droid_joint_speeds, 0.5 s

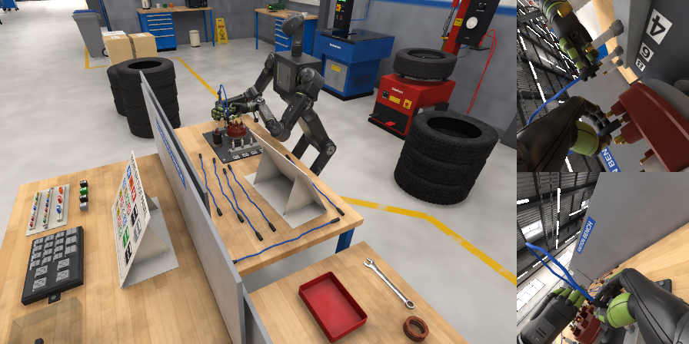R joints 13 32 -19 85 130 -57 -6, 452 -111 959, -29 96 4, 95 29 7, 9, tips 14 33 125, 24 57 125, 5 58 126, -10 43 56, -22 42 51. L joints 41 13 -84 114 -43 -95 -9, 459 13 991, 79 60 -9, -61 80 1, 9, tips 15 -36 124, 24 -61 125, 7 -58 125, -10 -43 56, -22 -42 51. Torso joints 458. Base. Camera 902 1472 1708, -32 -74 -59, -92 40 0

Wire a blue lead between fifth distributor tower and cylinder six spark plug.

[0.01, -0.01, 0.00, -0.03, 0.00, -0.02, -0.02, 1.00, 0.000, 0.000, 0.000, 0.000, 0.000, 0.000, 0.000, 0.000, 0.000, 0.000, 0.000, 0.000, 0.000, 0.000, 0.000, -0.01, 0.00, -0.01, -0.02, -0.01, 0.01, 0.02, 1.00, 0.000, 0.000, 0.000, 0.000, 0.000, 0.000, 0.000, 0.000, 0.000, 0.000, 0.000, 0.000, 0.000, 0.000, 0.000, 0.000, 0.000, 0.000, 0.000]
